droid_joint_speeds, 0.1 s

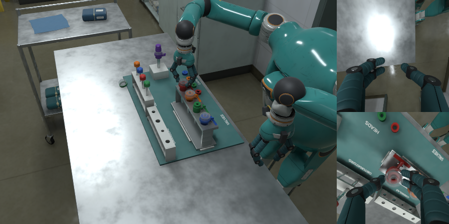R joints 93 70 -65 108 -82 94 108, 453 -217 158, 0 0 -100, -66 75 0, 32, tips 0 -24 145, 12 25 147, -12 25 146. L joints 95 92 -58 111 -70 102 -145, 400 337 251, 1 0 -100, -99 17 -1, 34, tips 0 26 145, 12 -25 147, -12 -25 146. Torso joints 464. Base. Camera 857 822 945, -23 -72 -65, -95 31 0

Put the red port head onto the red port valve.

[0.00, 0.00, 0.00, 0.00, 0.00, 0.00, 0.00, 0.87, 0.000, 0.000, 0.000, 0.000, 0.000, 0.000, 0.000, 0.011, 0.000, 0.00, 0.00, 0.00, 0.00, 0.00, 0.00, 0.00, 0.73, 0.000, 0.000, 0.000, 0.000, 0.000, 0.000, 0.000, 0.000, 0.000, 0.000, 0.000, 0.000, 0.00]
